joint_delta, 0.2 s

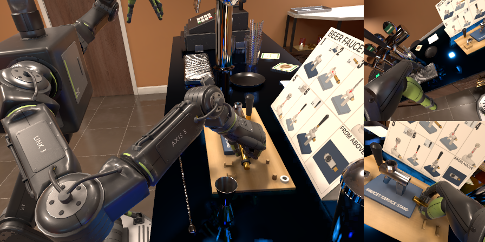R joints 57 60 -53 109 57 -68 55, 528 -261 982, 2 24 -97, 99 -11 -1, 11, tips 15 34 124, 24 61 125, 6 60 125, -10 40 63, -21 39 57. L joints 117 67 -58 127 101 -110 61, 322 260 1250, 0 0 -100, -100 0 0, 96, tips 15 12 123, 21 -106 124, 4 -106 125, -13 -107 122, -28 -104 102. Torso joints 440. Base. Camera 329 -750 1406, 8 85 -53, 99 -14 -8

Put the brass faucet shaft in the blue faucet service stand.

R500500500500500500500489t501513496i499493498m500493497r500500498l501501498 B500500500
